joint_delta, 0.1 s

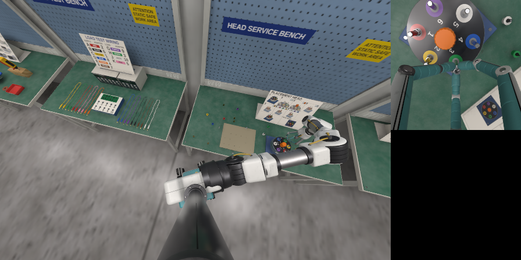R joints 22 108 -76 73 132 -48 -29, 129 -853 139, 3 1 -100, 94 -34 3, 7, tips 0 -7 199, 8 6 199, -11 7 199. Torso joints 481. Base. Camera 27 -30 1179, 35 -9 -93, -26 -96 -1

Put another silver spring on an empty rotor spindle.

R500500500501500501501493t500504499i492496497m510496496 B500500500
